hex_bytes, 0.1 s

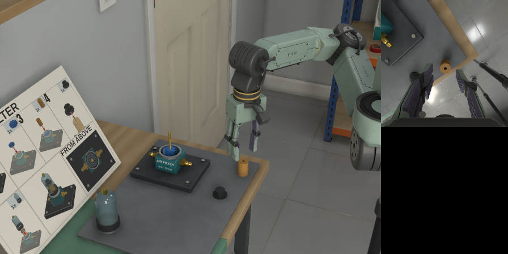R 126 799 1148, -1 100 0, 88 1 47, 47. Base. Camera 890, 0 54 84, 100 1 0

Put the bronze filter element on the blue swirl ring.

8018008138008008009BC800800800
